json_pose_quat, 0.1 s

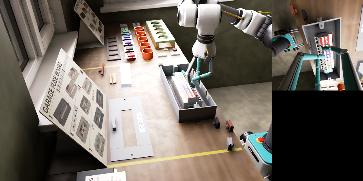R 533 52 111, -1 -13 -99, 75 -65 8, 37, tips 0 25 182, 21 13 199, -21 12 200. Base. Camera 856 874 666, -6 -83 -56, -99 11 -6
{"arm": {"position": [0.533, 0.052, 0.111], "rotation": [0.056, 0.909, 0.413, -0.031], "gripper": 0.037, "thumb": [0.000, 0.025, 0.182], "index": [0.021, 0.013, 0.199], "middle": [-0.021, 0.012, 0.200]}, "base": [0.000, 0.000, 0.000]}

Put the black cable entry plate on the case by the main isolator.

{"arm": {"position": [0.522, 0.118, 0.110], "rotation": [0.066, 0.836, 0.543, -0.049], "thumb": [0.000, 0.026, 0.182], "index": [0.022, 0.013, 0.199]}}
